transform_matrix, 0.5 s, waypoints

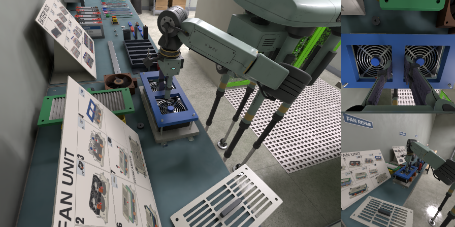R 578 118 100, 0 0 -100, 0 -100 0, 27. Base. Camera 769 623 513, -29 -65 -70, -94 31 9
matrix: 1.000 0.001 0.001 0.578 0.001 -1.000 -0.004 0.118 0.001 0.004 -1.000 0.100; gripper: 0.027
base: 0.000 0.000 0.000

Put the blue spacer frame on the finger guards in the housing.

matrix: 1.000 0.002 0.001 0.578 0.002 -1.000 -0.005 0.118 0.001 0.005 -1.000 0.088; gripper: 0.000
